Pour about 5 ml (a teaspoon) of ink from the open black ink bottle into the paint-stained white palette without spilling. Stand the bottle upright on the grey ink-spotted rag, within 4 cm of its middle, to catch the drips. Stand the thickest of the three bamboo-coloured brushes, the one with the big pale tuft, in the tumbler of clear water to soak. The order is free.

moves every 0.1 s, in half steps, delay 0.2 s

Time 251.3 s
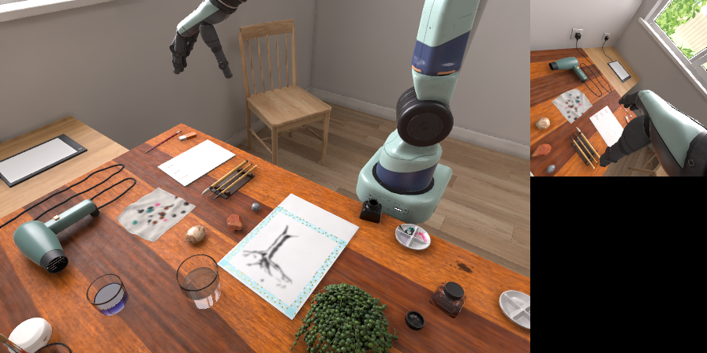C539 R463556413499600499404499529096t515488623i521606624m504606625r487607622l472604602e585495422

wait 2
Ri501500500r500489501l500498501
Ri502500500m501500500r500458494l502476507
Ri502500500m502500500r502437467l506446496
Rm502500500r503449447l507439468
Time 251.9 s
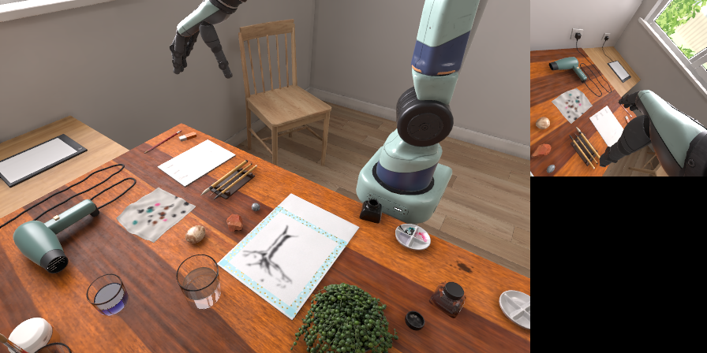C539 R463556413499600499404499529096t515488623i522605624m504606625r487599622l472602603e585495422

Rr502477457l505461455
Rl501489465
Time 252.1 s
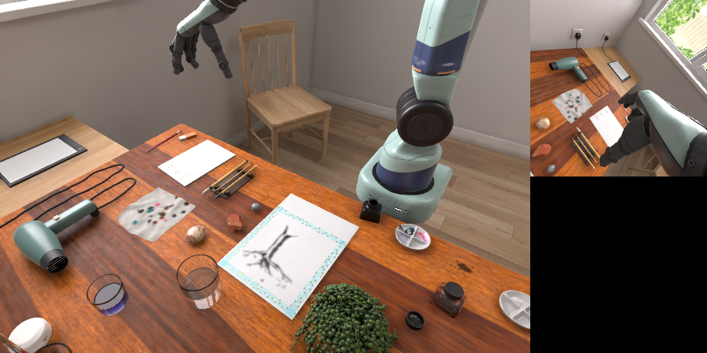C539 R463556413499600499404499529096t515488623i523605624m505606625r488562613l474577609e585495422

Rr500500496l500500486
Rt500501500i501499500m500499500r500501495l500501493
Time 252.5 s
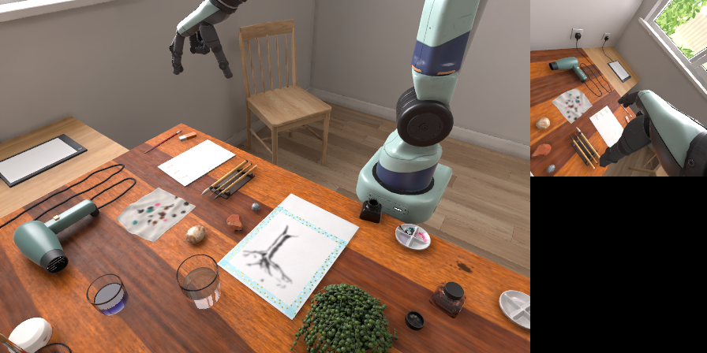C539 R463556413499600499404499529096t515488623i523606624m506606625r490539571l478538563e585495422

R525512496494488498500t500507501i500494501m500489500
R542518493492482497500t500504500i500497500
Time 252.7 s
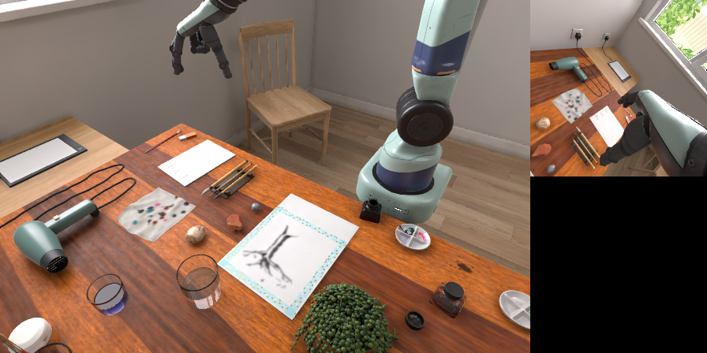C539 R463557413499600499404500528089t515495624i523597625m506599625r490540567l479539560e586495422

R560526491487474493500t500509501i500493500m500496500r500500499l500500499
R574532489486466492500t500502500i500497500m500499500r500500499l500500501
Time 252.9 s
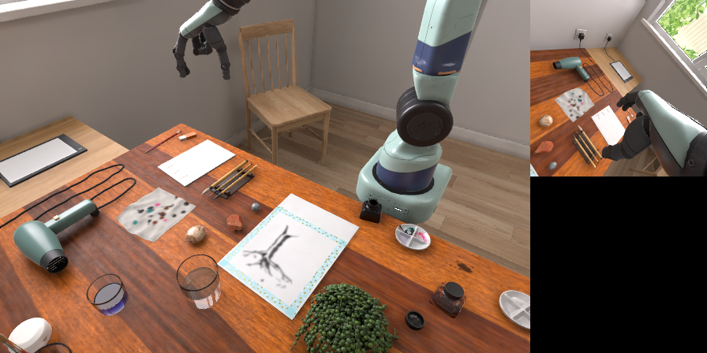C539 R465557413500600498403500526081t515499624i523596626m506594625r490540566l479539559e587495421

R583538488484462491500t500509500i500498500m500496499l500500499
R585540485483460490500t500497500i500501500m500501500r500500501l500500501
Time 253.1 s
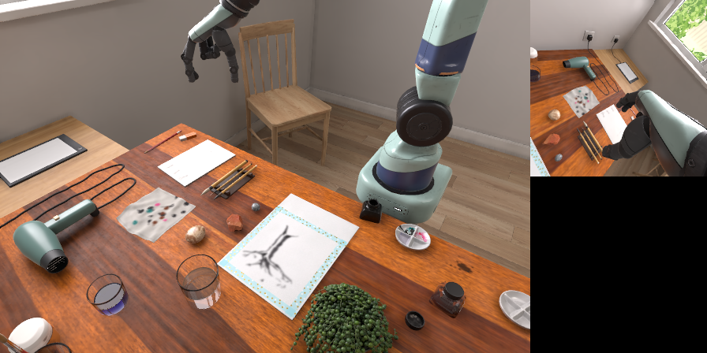C539 R472561411503600494401504515073t515504625i523591626m506592625r490540566l479539559e595495419

R585544485483460490500
R584546486483460490500
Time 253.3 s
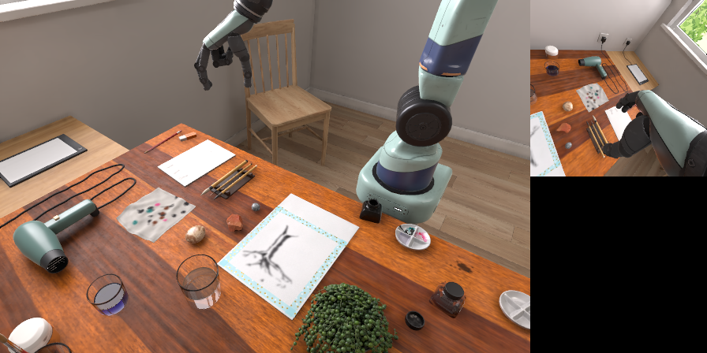C539 R478563411505599490400506506072t515504625i523591626m506591625r490540566l479539559e598495418

R585550485483460490500i500501500
R585550485483460490500
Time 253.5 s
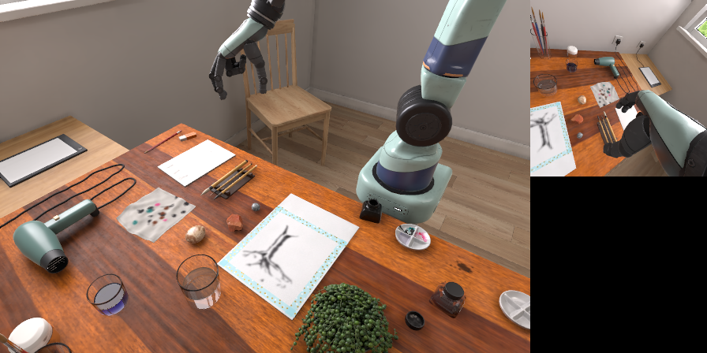C539 R486567409510598486401509493073t515503625i523591626m506591625r490540566l478539560e602496416

R585554485483460490500
R585556485483460490500
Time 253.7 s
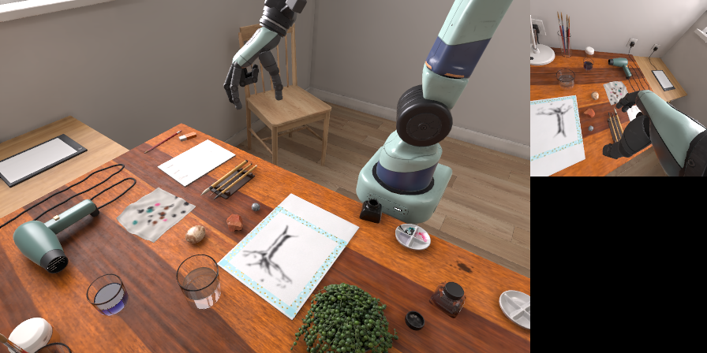C539 R494572407515597482403511479075t515502625i523592626m506592625r490540567l478539560e605496415

R584560486483460490500
R585562485483460490500
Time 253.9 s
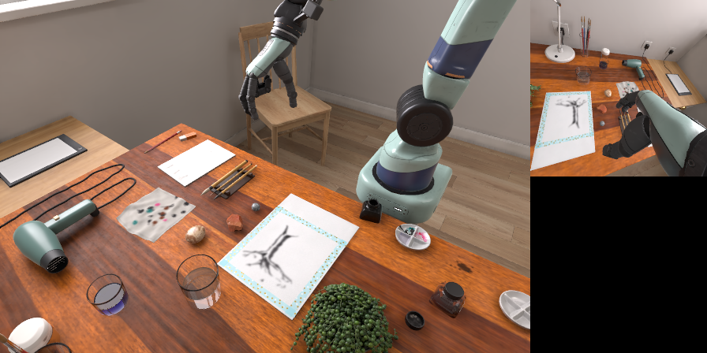C539 R503577406520596479407512466076t515501625i523592626m506592625r490540567l478539560e607496415

R585566485483460490500
R586568483483460490500
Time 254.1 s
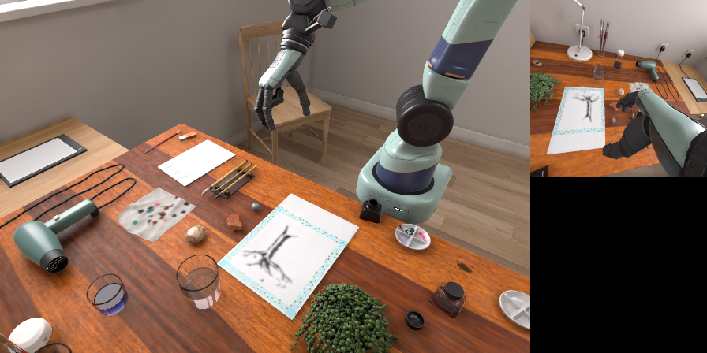C539 R511582404526594477412513454076t515501625i523592626m506592625r490540567l478539560e608496415

R585570485483460490500
R583570483483460490500
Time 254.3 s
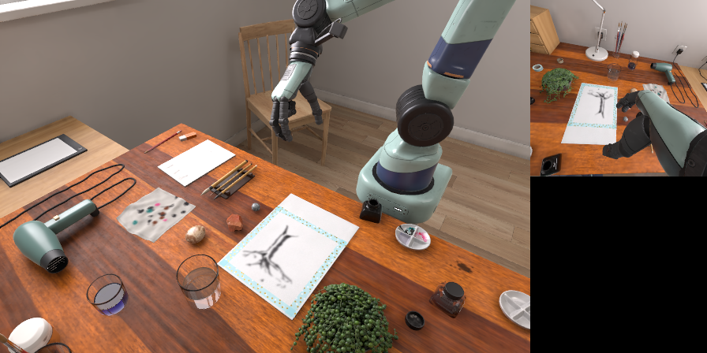C539 R519588403532592475419512442076t515501625i523592626m506592625r490540567l478539560e607496416

R583574483483460490500
R583576483483460490500
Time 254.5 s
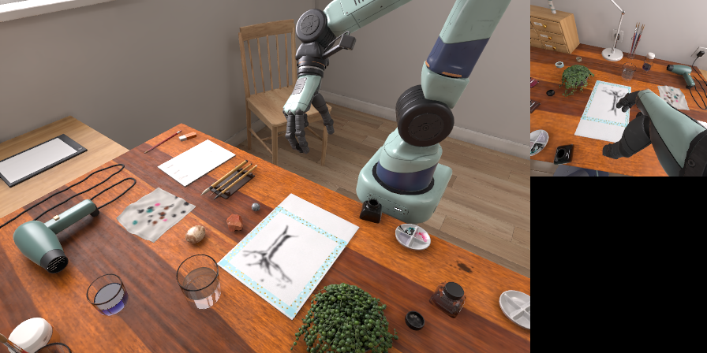C539 R527594401538589475428511432076t515501625i523592626m506592625r490540567l478539560e604496417

R580580484483462490500
R573584484484464491500
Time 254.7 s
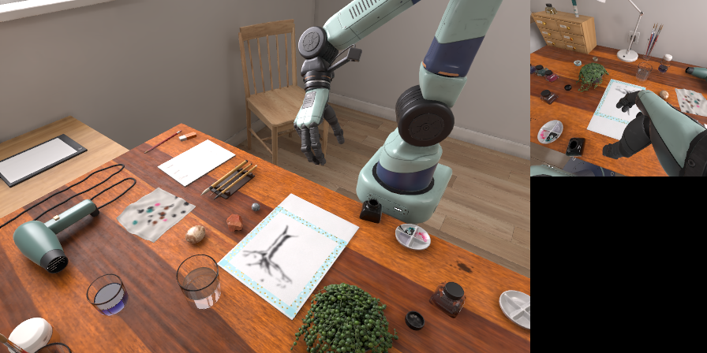C539 R535601399544586475438509422076t515501625i523592626m506592625r490540567l478539560e599495418

R560582484486468492500e388510533
R547574487490474493500
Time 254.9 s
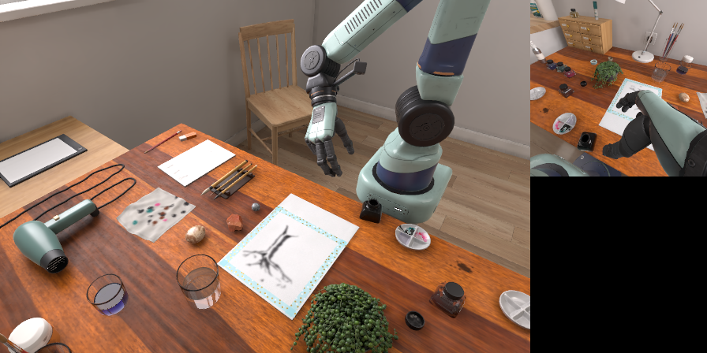C539 R543609398549584476448506415076t515501625i523592626m506592625r490540567l478539560e591495420

R531558491493482495500r500500499
R519542494495488497500
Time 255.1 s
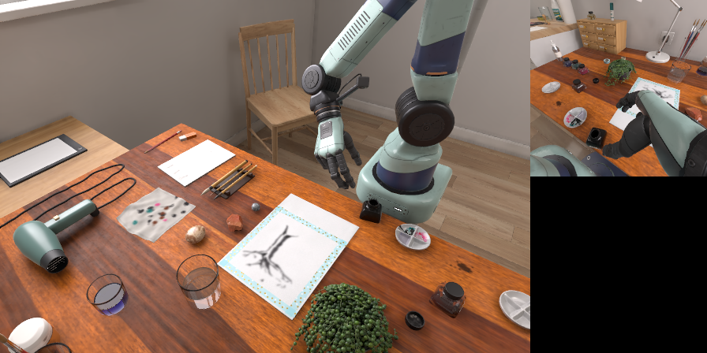C539 R551618396555580478460502408076t515501625i523592626m506592625r490540567l478539560e575497425

R510524497
R503510500499496502500
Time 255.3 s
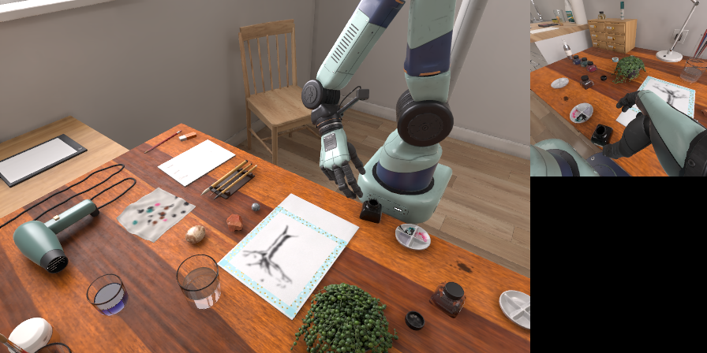C539 R553622395557579479464501407076t515501625i523592626m506592625r490540567l478539560e571498426

hold
R500500500500500500500
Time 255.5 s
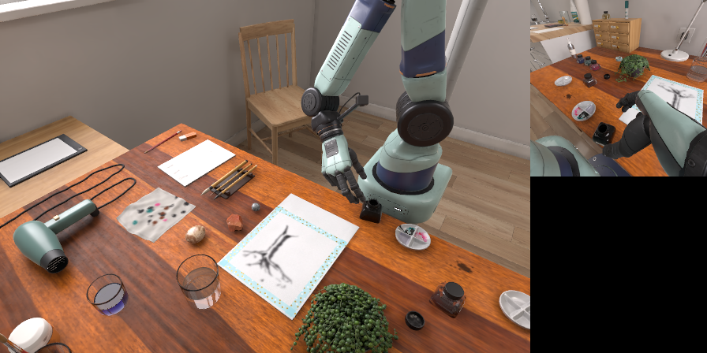C539 R554625395559578479467500406076t515501625i523592626m506592625r490540566l478539560e566499427

R500500500
Rt500498500m500499500
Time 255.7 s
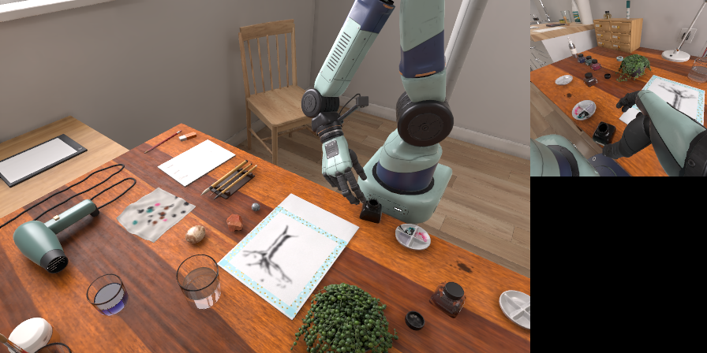C539 R554626395558579480468500405076t515501625i523592626m506592625r490540566l478539560e566499427

R503504500t500508500i500496500m500495500
R507512497
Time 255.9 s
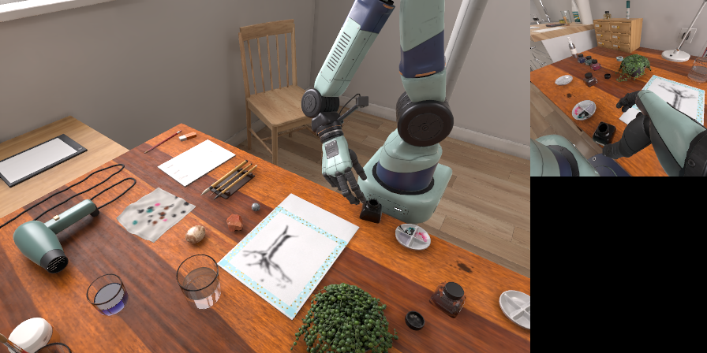C539 R555625395558579480467500406076t515501625i523592626m506592625r490540566l478539560e566499427

R516528492m500495500
R524544487500498500500t500501499i500496500m500496500
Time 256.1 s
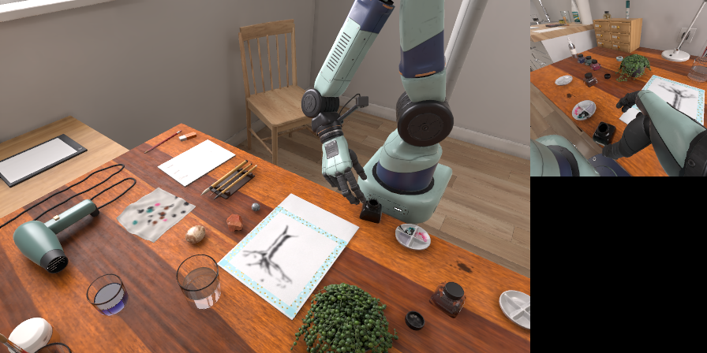C539 R555626395558579480467500406074t515502625i523591626m506591625r490540566l478539560e566499427

R529552484t500501500i500496500
R528556485t500498500i500501500m500499500
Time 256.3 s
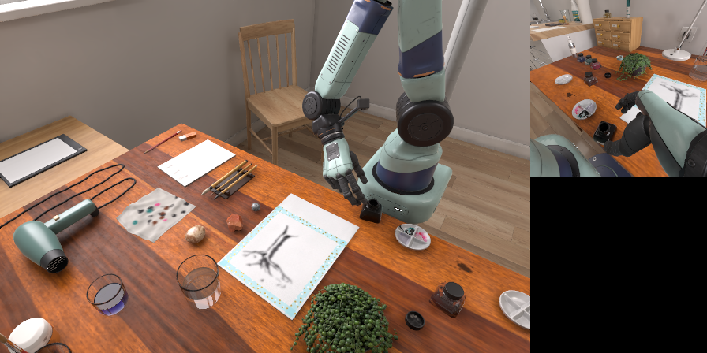C539 R556628394558579480467500406064t515508625i523589626m506587625r490540566l478539560e563500428

R525550489t500508500i500498500m500496500r500500499l500500499
R520542492t500500499i501500500m500499500r500500501
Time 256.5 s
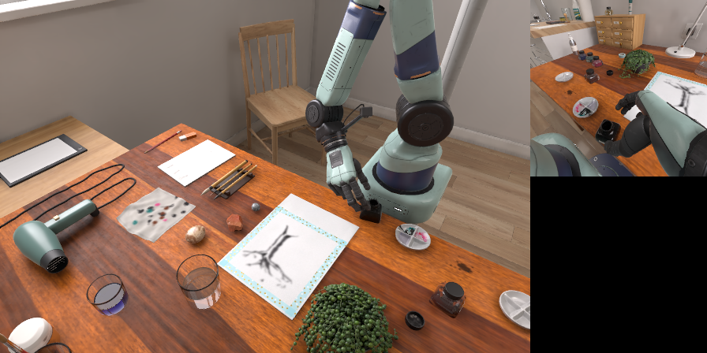C539 R559634393559579480468500405061t515509625i523586626m506585625r490540566l478539560e553504430

R513528495t500508499i500495499m500496499r500500499
R507518497t500497500i500499500m500502500r500500501l501500500
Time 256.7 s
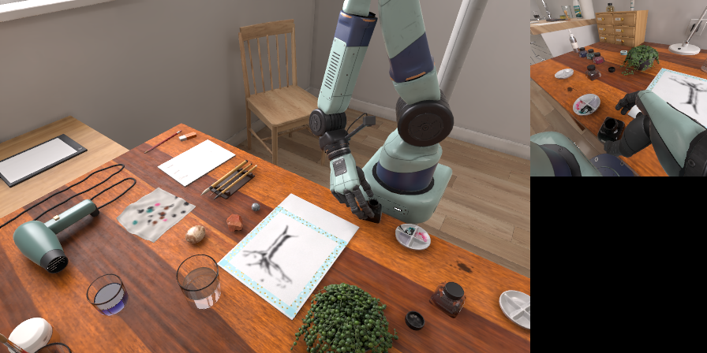C539 R561638392559578480468500405061t515509625i523587626m506584625r490540566l478539560e550506431

R504510498
Rt500496500
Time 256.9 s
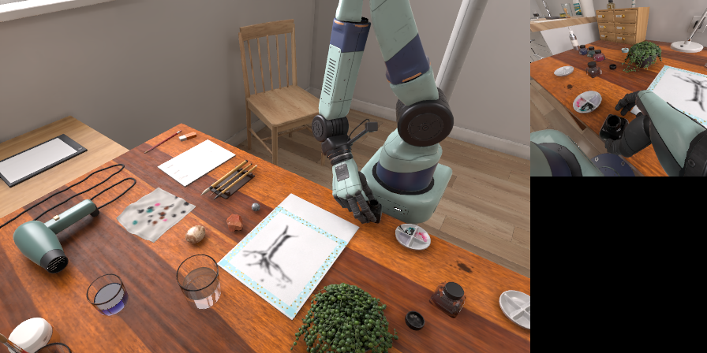C539 R562641391559578480468500405057t515512624i524585625m506582625r490540566l478539559e546508433

Rt500498500
hold
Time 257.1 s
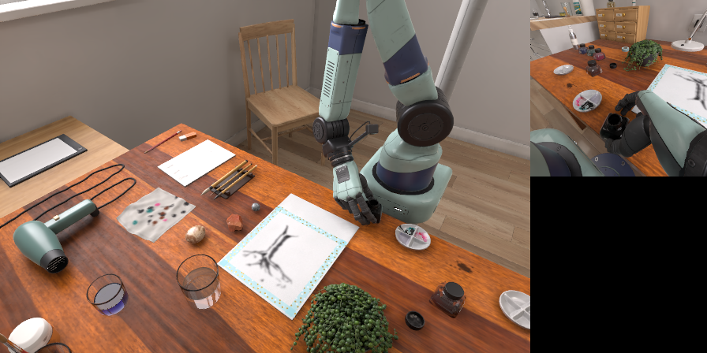C539 R563642391559579480468500405059t515510624i524584626m506584625r490540566l479539559e544509433

hold
Rt500508500i500494500m500493500
Rt500512500i500489500m500488500
Rt500512500i500488500m500488500
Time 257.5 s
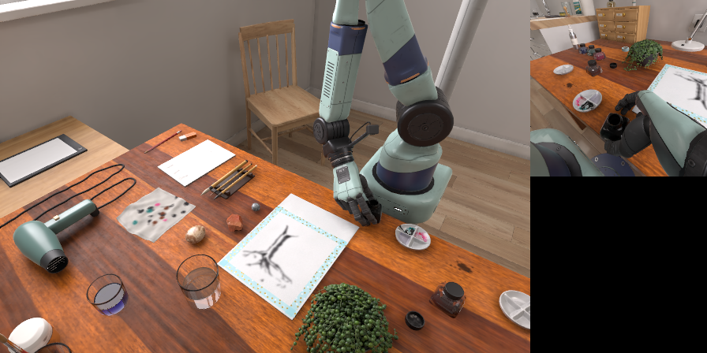C539 R563642391558579480468500405060t515509624i524584626m506584625r490540566l479539559e544509433

Rt500497500i500488500m500489500
Rt500503499i500499499m500498499r500500499
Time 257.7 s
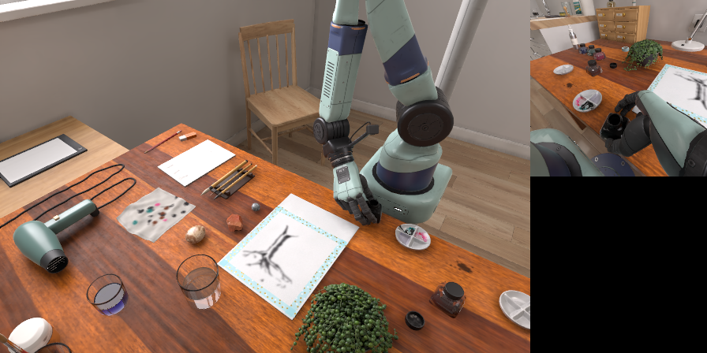C539 R563642391558579480468500405049t515515625i524579626m506578626r490540566l479539559e544509433

Rt501514498i499498499m500497498r500500497l500500498
Rt502525495i499498498m500497497
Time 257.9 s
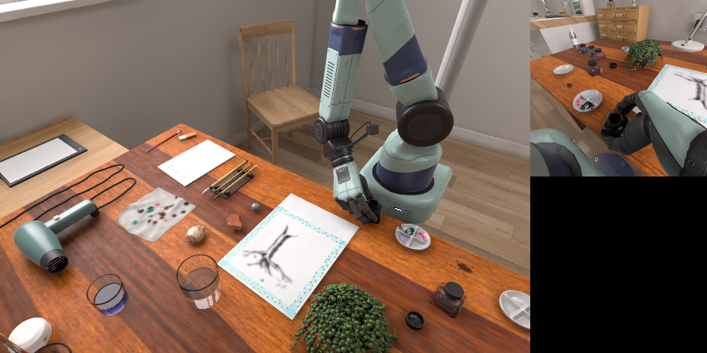C539 R563642391558579480468500405044t515515625i524574626m506574626r490540566l479539559e544509433

Rt501521496i499494499m500493498r500500497l501500497
Rt501520496i499489498m500488497r500500497
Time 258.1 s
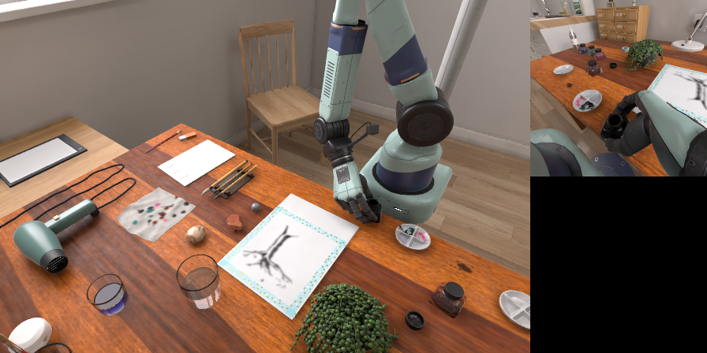C539 R563642391558579480468500405044t515515624i524574625m506574625r490540565l479539559e544509433

Rt501518497i499487498r500500497l501501498
Rr500500497l500500498
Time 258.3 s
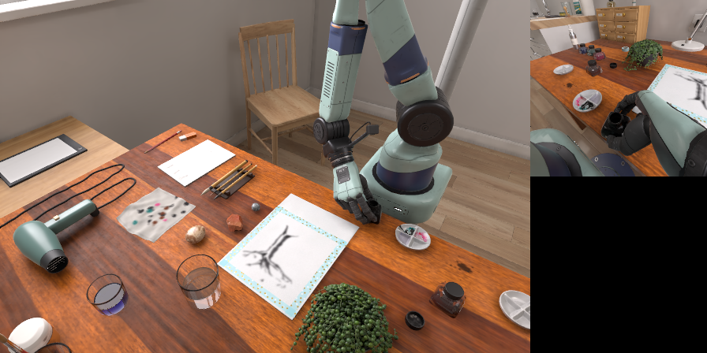C539 R563642391558579480468500405042t515520624i523576625m506576625r490540563l479539557e544509433

Rm499490497r500500497l500500498
R500498500
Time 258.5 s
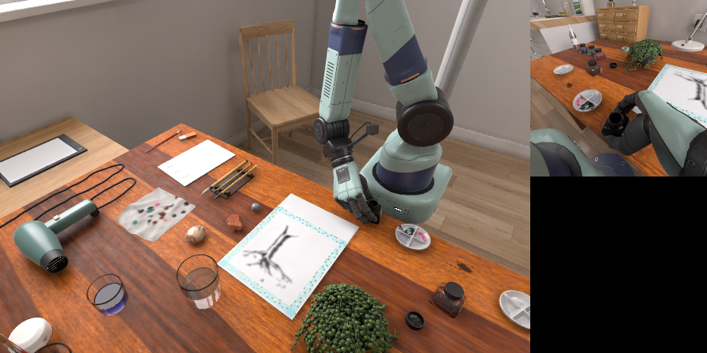C539 R563642391558579480468500405041t515519624i523575625m507574625r490540562l479540556e544509433

R498492499t502520495i500490498r500501497l500501498
R496486495
